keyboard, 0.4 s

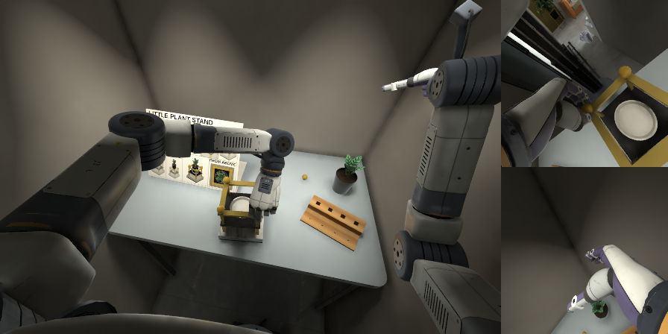R 386 247 486, -20 57 80, 97 0 24, 96, tips 15 -12 123, 21 106 124, 4 106 125, -13 107 122, -28 104 102. L 23 560 317, 0 100 0, 31 0 95, 14, tips 15 -32 124, 23 -62 126, 4 -60 125, -10 -42 57, -20 -38 56. Base. Camera 1568, 0 75 66, 100 0 0

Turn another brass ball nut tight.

L> d1 e6 x14 ring -1 -1 -1 little 1 1 1
